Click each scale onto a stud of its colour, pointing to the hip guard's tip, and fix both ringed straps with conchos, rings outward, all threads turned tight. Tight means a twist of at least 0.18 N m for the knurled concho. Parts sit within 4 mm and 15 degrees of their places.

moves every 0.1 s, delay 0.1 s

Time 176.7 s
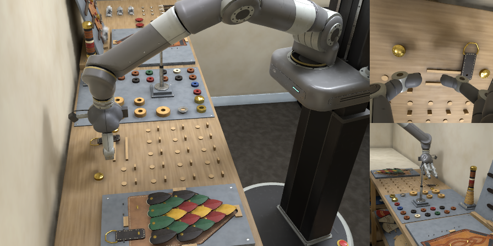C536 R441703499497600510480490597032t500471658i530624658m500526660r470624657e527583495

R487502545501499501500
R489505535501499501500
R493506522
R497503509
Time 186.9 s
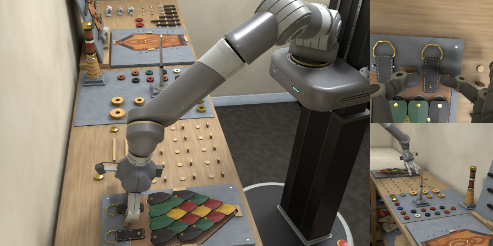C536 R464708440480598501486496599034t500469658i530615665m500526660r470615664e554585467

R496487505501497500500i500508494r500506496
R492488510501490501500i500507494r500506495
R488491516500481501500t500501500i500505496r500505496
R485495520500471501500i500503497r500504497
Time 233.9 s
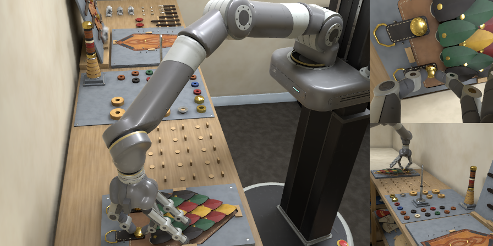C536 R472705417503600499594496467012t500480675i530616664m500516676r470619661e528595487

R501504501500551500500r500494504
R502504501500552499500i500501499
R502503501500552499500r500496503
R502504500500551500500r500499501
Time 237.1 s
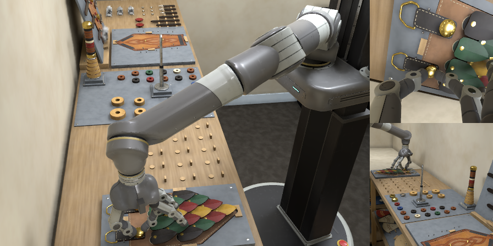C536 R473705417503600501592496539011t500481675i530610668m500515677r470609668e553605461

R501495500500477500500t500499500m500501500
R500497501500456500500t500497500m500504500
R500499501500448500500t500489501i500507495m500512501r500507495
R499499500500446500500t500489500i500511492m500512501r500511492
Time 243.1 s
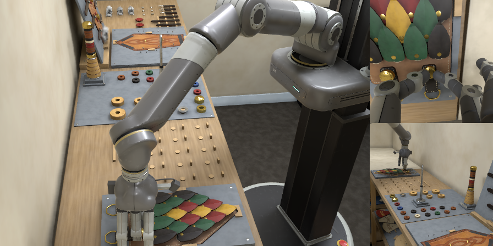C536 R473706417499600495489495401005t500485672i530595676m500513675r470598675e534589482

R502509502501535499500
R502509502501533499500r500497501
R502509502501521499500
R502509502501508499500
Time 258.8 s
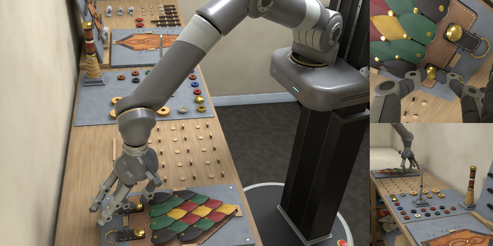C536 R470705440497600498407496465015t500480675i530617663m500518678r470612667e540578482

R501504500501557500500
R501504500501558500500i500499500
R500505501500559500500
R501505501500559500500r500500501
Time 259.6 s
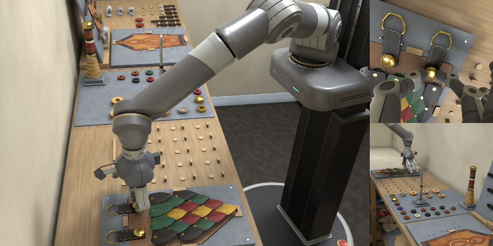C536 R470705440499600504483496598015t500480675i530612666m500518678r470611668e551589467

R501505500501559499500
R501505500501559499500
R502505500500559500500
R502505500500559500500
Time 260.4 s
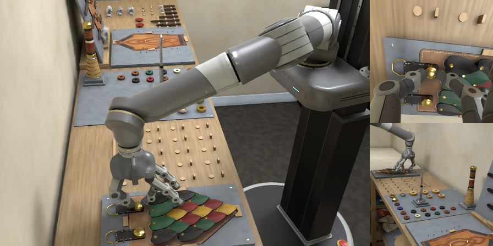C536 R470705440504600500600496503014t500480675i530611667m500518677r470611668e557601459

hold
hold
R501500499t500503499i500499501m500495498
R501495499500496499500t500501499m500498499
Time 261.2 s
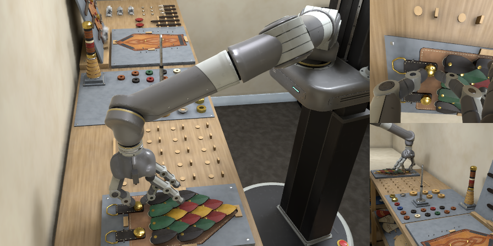C536 R470704440504600501591496541014t500480675i530611667m500517677r470611668e555596462

R500499500500442500500i500510493r500510492e495487508
R500499501500442500500i500506495r500507494
R500500500500442500500i500503497r500505496
R499500500500442500500i500504496
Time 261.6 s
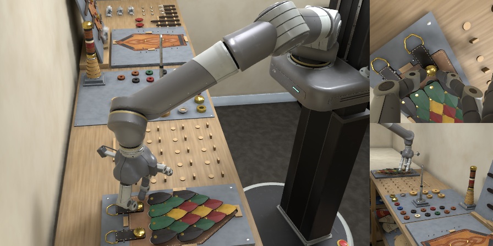C536 R470704440501600504525496597017t500478676i530621660m500519678r470622659e552589466

R500500501500443500500
R500499501500443500500
R500500500500442500500
R500500500500442500500
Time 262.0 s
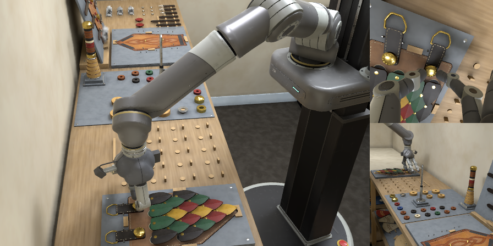C536 R470704440498600503441496580018t500478676i530621660m500519678r470625657e548583472

R500500500500443500500
R500499500500442500500
R500500501500443500500
R500500501500445499500
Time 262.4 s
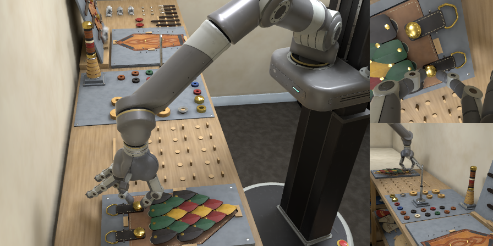C536 R470704440496600500400496504018t500478676i530621660m500519678r470624657e543578480

R501500500500445499500
R500499500500445500500
R500500500500445500500
R500500501500446499500
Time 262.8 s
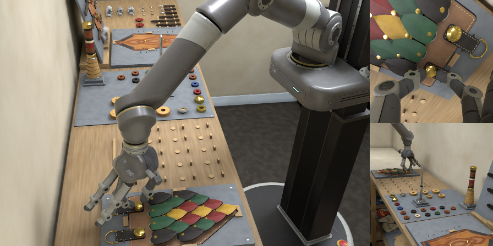C536 R470704440497600497431496428018t500478676i530621660m500519678r470624657e536576489

R500500501500446499500
R500500500500447500500e488503514
R500500500500447500500
R500500500500447499500
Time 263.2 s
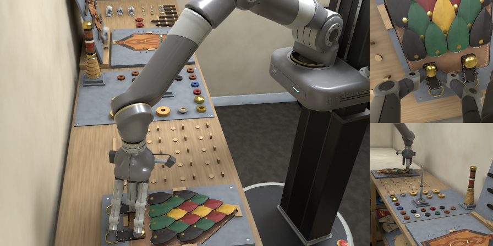C536 R470704440500600496506496400018t500478676i530621660m500519678r470624657e530577496

R499500501500448499500
R500501500499448500500
R501501500499447500500
R500500500500447500500
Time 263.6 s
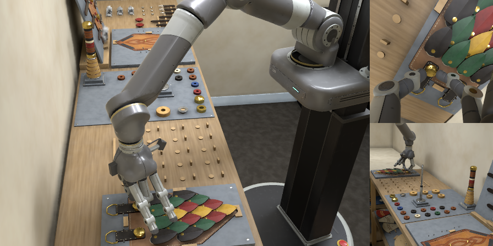C536 R470704440503600497577496436018t500478676i530621660m500519678r470624657e525580501

R499500500500449500500
R500500500500466500500
R500500501500487500500
hold
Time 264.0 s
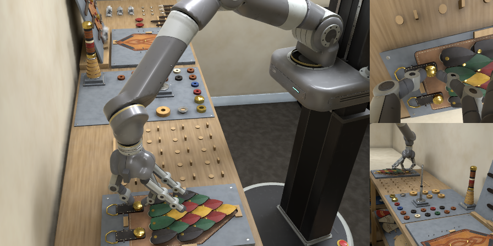C536 R470704440504600500600496492018t500478676i530621660m500519678r470624657e523583503

hold
R501505500t500501500i500504496m500499500
R501509500500504500500t500504499i500503497m500495499
R501507500500523500500t500501500i500504497m500499500
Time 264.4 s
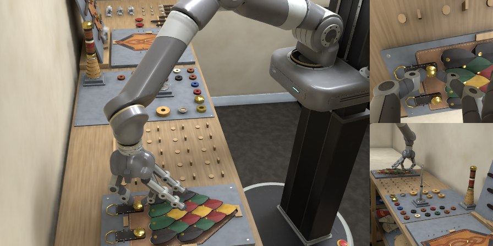C536 R470705440504600499600496491017t500479676i530621660m500519678r470624657e522583503

R501504500500543500500t500504499i500502498m500493498r500499501
R501504500500552500500i500500499r500496503
R501504500500553499500i500497503r500495504e510494487
R501504500500553499500i500493506r500496503e511494486
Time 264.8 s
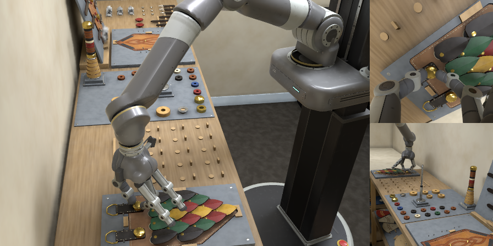C536 R470705440502600497575496434015t500480675i530621660m500518678r470622660e526580499

R501504500500554500500i500493505r500494505
R501504500500554500500i500496503m500494498r500493505
R501504500500553499500i500498502
R500504500500554499500i500497502
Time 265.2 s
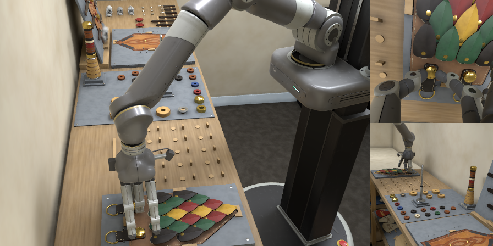C536 R470705440500600496504496400015t500480675i530615665m500518678r470614665e531578493

R500504500500555500500i500497502r500498501
R501504500500556500500i500500499
R500504500500556500500i500499501r500499501
R500504500500556500500
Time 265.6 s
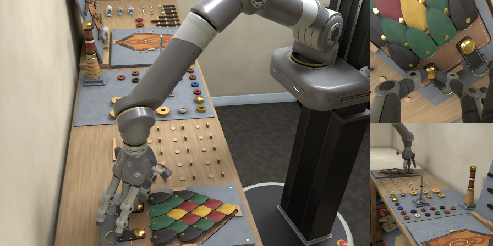C536 R470705440497600497429496430014t500480675i530613666m500518678r470611667e537577486

R500504501500556500500
R500504501500556500500i500499500
R500504501501557500500i500501499
R501504501501558500500
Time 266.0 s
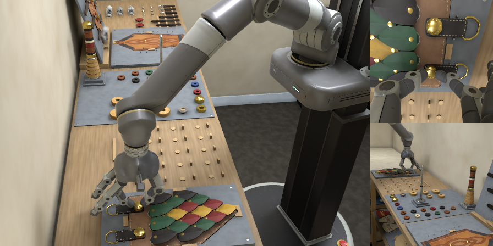C536 R470705440496600500400496507014t500480675i530611668m500518677r470611667e544580478

R501504501500559500500i500499500
R501504501500559500500
R501504501501559500500e514518480
R501504501501559500500e513520481
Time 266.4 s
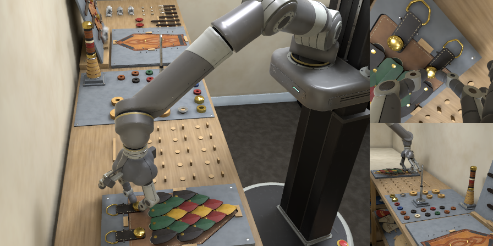C536 R470706440498600503442497582014t500480675i530610668m500518677r470611667e549585470

R501504501501559500500
R501504501500559500500
R500504501500559500500
R500505501500559500500
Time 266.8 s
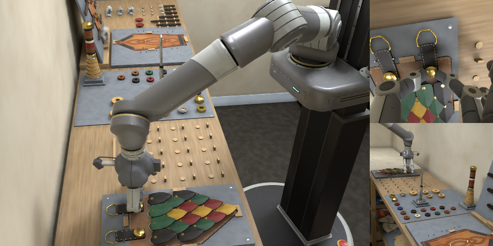C536 R470705440501600503527497596013t500480675i530610667m500517677r470611667e553592464

R501504501501559499500
R501504501501558499500
R501505501500557500500
R501505501500556500500
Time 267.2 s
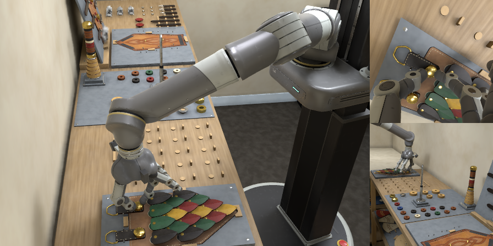C536 R470705440504600501592496540012t500480675i530610667m500516677r470611667e556599460

R501504501500537499500m500497499r500499501
R501505501500515499500i500500501
hold
Ri500499501
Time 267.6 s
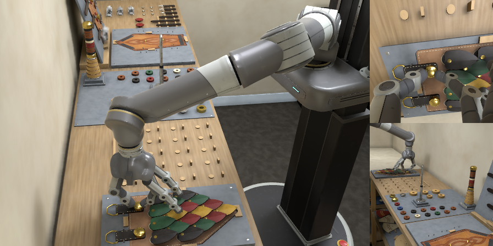C536 R470706440504600499600496496013t500480675i530611667m500516677r470611668e557601459

R501504501m500498500
R501500501t500501500i500500499m500499500
R501496501501498499500t500499500m500501500
R501495501501481500500i500502499
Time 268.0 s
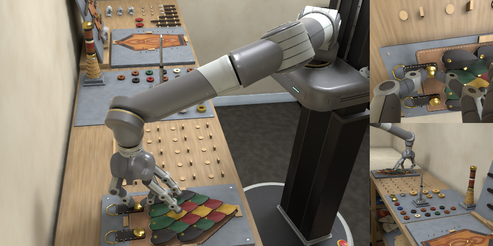C536 R470705440504600500600496498013t500480675i530610668m500516677r470610668e557601459

R500496500500459500500m500501500
R500498500500447500500t500499500i500506496m500501500r500506496
R499499500500443500500i500509494m500502501r500510492
R500499500500442500500i500510492m500503501r500510492e494486508
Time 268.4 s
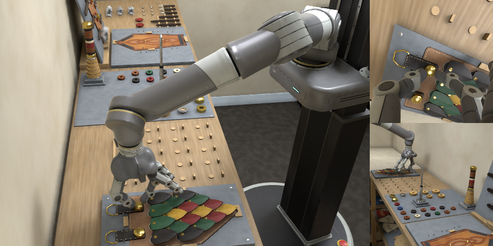C536 R470704440503600503576496565015t500479675i530616664m500517677r470617664e555594463

R500499500500442500500i500508494r500505496
R500500500500442500500r500507494
R500500501500442500500t500499500i500503498r500505496
R500500501500442499500r500505496
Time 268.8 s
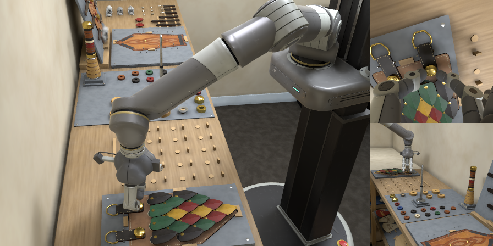C536 R470704440500600504496496600017t500479675i530624657m500519678r470621660e552588467

R500499500500443499500
R500500500500442500500i500501499
R500500500500442500500r500502498
R500499501500442500500
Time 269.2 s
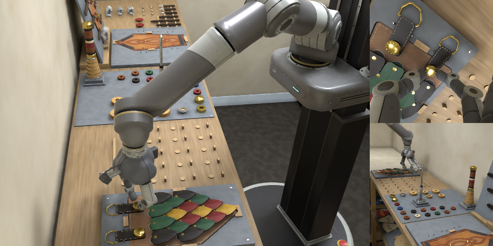C536 R470704440497600503420496560018t500478675i530623659m500519678r470623659e547582474

R500500501500443500500
R500500500500444500500
R500500500500444499500r500503497
R500500501500445499500
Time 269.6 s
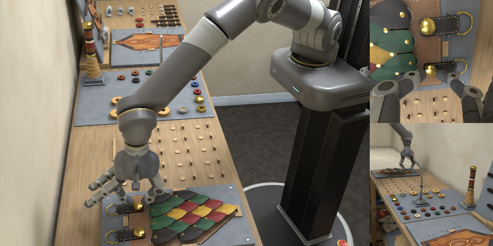C536 R470704440496600500403496477018t500478675i530623659m500519678r470623659e541577482

R499500501500446500500e487496517
R500499500500445500500
R501500500500445499500
R500500500500445499500
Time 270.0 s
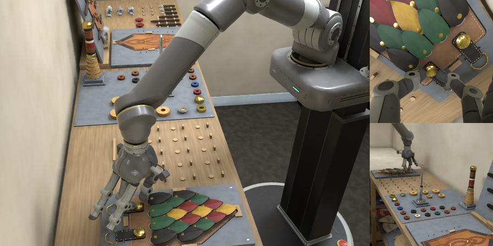C536 R470704440498600497453496412018t500478675i530623659m500519678r470622659e535576490

R500500501500447499500
R500500500500447500500
R500500500499448500500
R500500500500448499500
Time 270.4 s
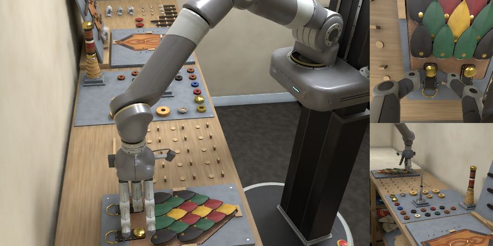C536 R470704440501600496532496405018t500478675i530623659m500519678r470622659e529578497

R499500501500448500500
R500501500500447500500
R500500500500448500500
R500500500500448500500
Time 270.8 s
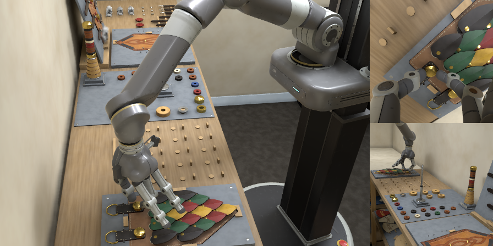C536 R470704440503600498591496458018t500478675i530623659m500519678r470622659e524581502

R500500500500462500500
R500500500500483500500
hold
hold
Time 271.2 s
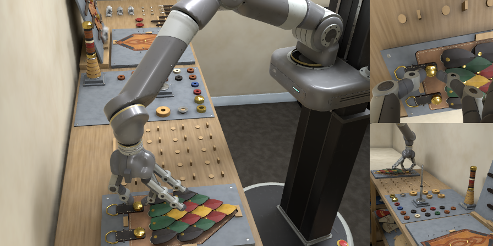C536 R470704440504600500600496492018t500478675i530623659m500519678r470622659e523582503

R500501500r500502498
R501506500t500502499m500496499
R501510500500503500500t500510496i500499501m500484494r500499500
R501507500500522500500t500504499i500501499m500494498r500503498
R501504500500543500500i500500499r500502498
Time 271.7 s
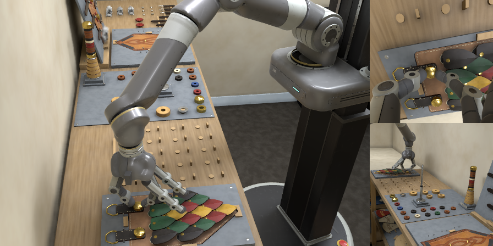C536 R470706440504600499599496485013t500480674i530622659m500516676r470619662e523583502

R501504501500552499500i500499500r500502498e509495489
R501504501500553499500i500499500
R501504501500554500500r500501499
R501504501500554500500
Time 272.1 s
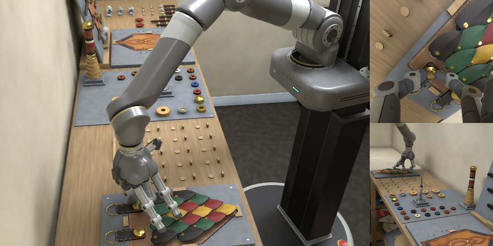C536 R470706440502600497561496421013t500480675i530616664m500516676r470617663e527580498

R501504500500553499500
R501504500500553499500
R501504500500554500500
R501504501500555500500
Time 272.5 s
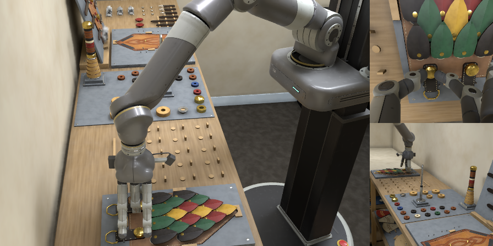C536 R470706440499600496485496401013t500480675i530615665m500516676r470617664e533578492

R501504500500556500500
R501504500500556499500i500505496
R501504500500556499500
R501504500500556500500
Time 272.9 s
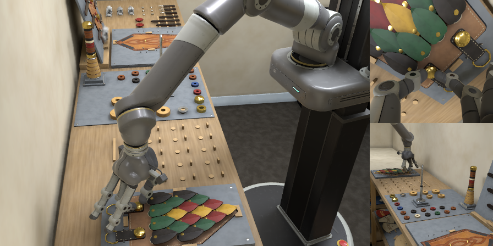C536 R470706440497600498416496446013t500480675i530616665m500516676r470617664e539578484

R501504500501556500500
R501504500501557500500
R501504500500558500500
R501504500500559500500
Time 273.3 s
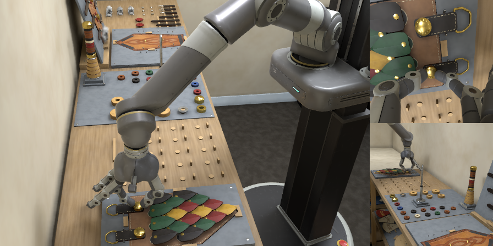C536 R470706440496600501404496528013t500481674i530618663m500517676r470617664e545581476

R501504500500559500500e514516479
R501504500500559500500
R501504501501559500500
R501504501501559500500
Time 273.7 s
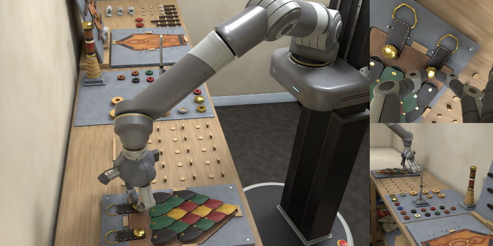C536 R470706440498600503462496592013t500481675i530618663m500516676r470617664e551588468

R501504500500559500500
R501504500500559500500
R501504500500558499500
R501504500500559499500
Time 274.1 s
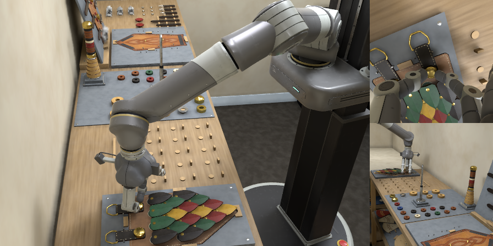C536 R470706440502600503547496588012t500480675i530618663m500516676r470617664e554594463

R501504500500559500500
R501505500501558500500
R501505500500555499500
R501504500500537499500
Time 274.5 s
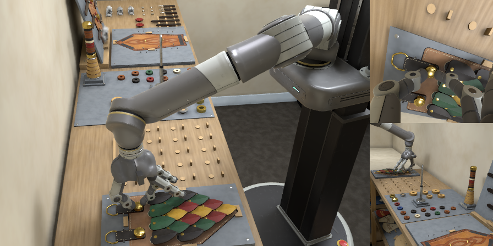C536 R470706440504600501598496520012t500480675i530618663m500516676r470617664e557600460

R501504500500515500500
hold
hold
R501500500t500501500i500501499m500499500r500502499
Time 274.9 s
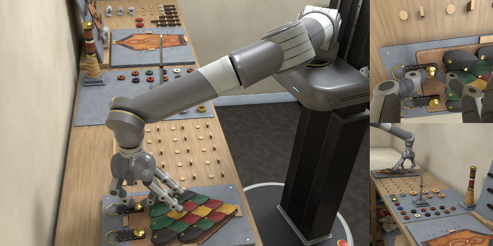C536 R470706440503600500600497497012t500480675i530618663m500516676r470617664e558601459

R501495500500496499500i500501500m500499500r500501500
R501495500500477499500t500499500m500501500
R500496501500456500500t500497500i500501499m500504500e494489506
R499498501500446500500t500491500i500504497m500511501r500503498e494489507
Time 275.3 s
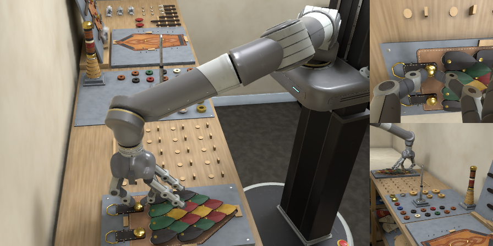C536 R470704440504600501598496522013t500480675i530618663m500516676r470618663e556598460

R499499500500444500500t500491501i500505496m500511502r500505496
R500500500500443500500t500492501i500505496r500506495
R500499500500444500500i500503497m500504501
R500499500500444500500m500502500r500503497
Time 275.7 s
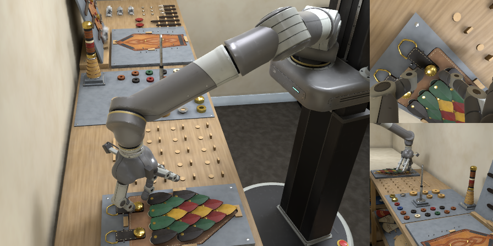C536 R470704440502600504547496588032t500471676i530623659m500527678r470623659e553592464

R500500500500445500500i500502498
R500500500500445500500i500504496m500501500
R500500501500445500500r500503497
R501500500500445500500r500504496
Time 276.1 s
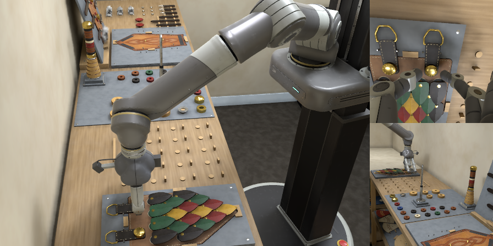C536 R470704440499600504464496593035t500470676i530621660m500528678r470622660e550585470

R500499500500445500500i500505496
R500499501500444500500
R500500501500444499500i500503497r500503497
R500500500500444499500
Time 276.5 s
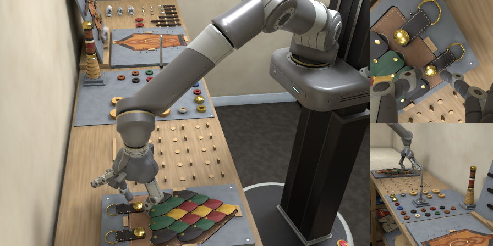C536 R470704440496600502406496534035t500470676i530625657m500528678r470622660e545580477

R500500500500445500500
R500500500499445500500
R500500501500445499500r500503497
R500500501500446500500
